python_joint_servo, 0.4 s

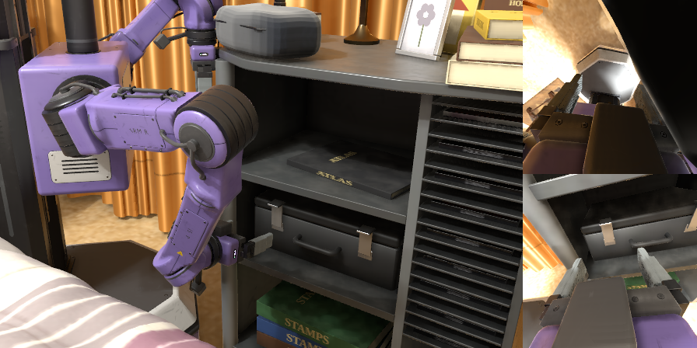R joints 110 44 1 135 -99 84 -58, 362 -149 431, 70 70 -17, 71 -71 0, 94. L joints 134 30 84 123 100 102 -123, 292 31 681, 0 0 -100, 0 -100 0, 94. Torso joints 304. Camera 216 -1129 964, 16 91 -37, 98 -17 1
right.servo_j([1.912, 0.770, 0.011, 2.362, -1.729, 1.471, -1.017])
right.gripper.move(0.094)
left.servo_j([2.340, 0.523, 1.473, 2.142, 1.738, 1.780, -2.144])
left.gripper.move(0.094)
torso.move(0.304)

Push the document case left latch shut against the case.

right.servo_j([1.958, 0.845, -0.151, 2.385, -1.900, 1.518, -1.022])
